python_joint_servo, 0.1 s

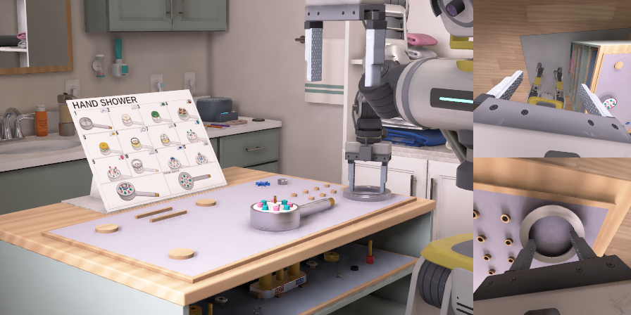R joints 45 143 -143 93 -10 32 -157, -216 -554 33, 0 0 -100, -59 80 0, 68. L joints 138 16 -107 80 135 -97 61, 401 44 377, 0 0 -100, 0 -100 0, 110. Torso joints 470. Base. Camera 1066 803 442, -54 -83 -18, -84 54 0
right.servo_j([0.791, 2.504, -2.488, 1.620, -0.183, 0.559, -2.747])
right.gripper.move(0.068)
left.servo_j([2.410, 0.274, -1.861, 1.402, 2.362, -1.693, 1.056])
left.gripper.move(0.110)
torso.move(0.470)
base.move(0.000, 0.000, 0.000)

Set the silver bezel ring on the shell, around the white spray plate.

right.servo_j([0.775, 2.519, -2.473, 1.629, -0.192, 0.572, -2.759])
right.gripper.move(0.073)
left.servo_j([2.410, 0.275, -1.861, 1.403, 2.362, -1.693, 1.056])
